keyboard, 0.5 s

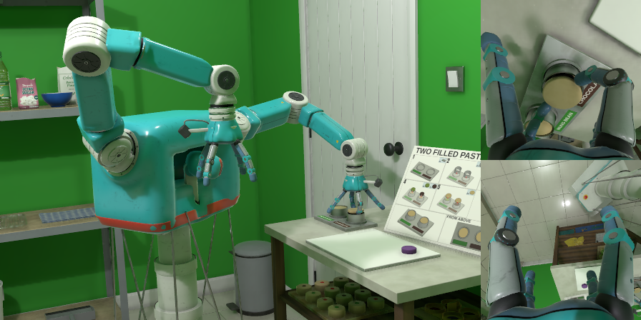R -45 228 1327, 0 100 0, 54 0 84, 126, tips 0 -73 123, 72 0 123, 0 72 123, -72 0 123. L 367 483 1964, 1 100 0, 6 0 -100, 48, tips 0 32 113, 91 0 113, 0 -29 112, -92 0 112. Base. Camera 531, -1 14 99, 100 5 0

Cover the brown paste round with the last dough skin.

L> z5 thumb 0 4 3 index -1 0 1 middle 0 -4 2
